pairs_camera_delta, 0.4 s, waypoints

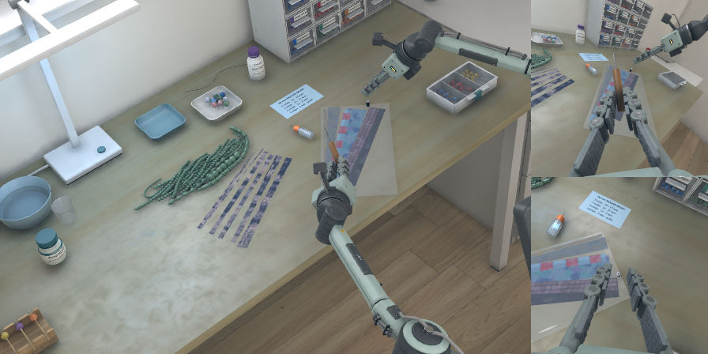R 271 -231 2052, -41 36 84, 58 -61 55, 28. L 163 -24 1820, 13 -49 86, 80 -46 -39, 13. Camera 1390, -13 -70 -70

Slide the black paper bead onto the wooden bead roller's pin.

R: position x=-1 y=+30 z=+38 rotation rx=+7.1 ry=+0.0 rz=-1.1 | L: position x=+0 y=+0 z=+0 grip=-13
